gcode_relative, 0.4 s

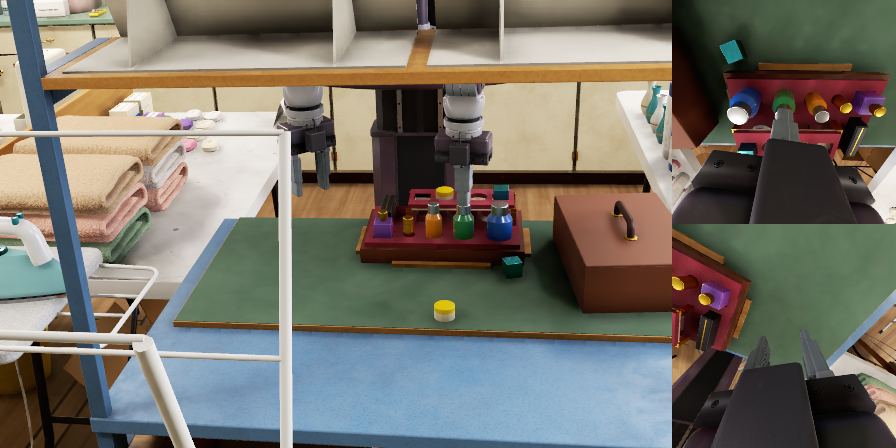R 467 -158 158, 0 0 -100, 63 -78 0, 45. L 448 122 129, 0 0 -100, -17 -99 0, 0. Base. Camera 1955 171 750, -90 -17 -40, -16 98 -6

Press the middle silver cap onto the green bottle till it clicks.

T2 G91 G1 X-0.2 Y0.3 Z-6.1
